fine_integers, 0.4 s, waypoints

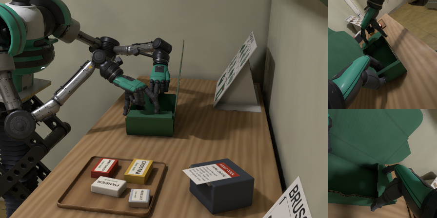R 492 -107 77, 22 -6 -97, 96 -16 23, 96, tips 15 -13 123, 23 106 124, 6 106 126, -10 40 66, -21 39 59. L 498 102 53, -4 -7 -100, -12 99 -6, 4, tips 15 -38 123, 23 -57 124, 6 -57 123, -10 -41 57, -22 -42 51. Base. Camera 770 -1414 533, -14 94 -32, 99 16 2
49216,-10689,7708,22522,18983,1935,9600,1522,-1321,12259,2328,10584,12389,599,10573,12554,-963,4013,6592,-2134,3896,5914,49842,10192,5338,1917,-30934,1008,410,1485,-3773,12311,2275,-5664,12398,606,-5701,12345,-971,-4146,5658,-2196,-4197,5069,0,0,0

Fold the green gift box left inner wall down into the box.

49209,-10710,6969,22638,19181,1660,8900,1506,-1290,12253,2333,10589,12387,649,9486,12722,-971,4036,6590,-2132,3880,5904,50134,9631,3738,2063,-29574,21,0,1518,-4380,12134,2306,-5777,12411,603,-5815,12449,-1069,-4364,5538,-2138,-4119,5135,-2,-11,-2
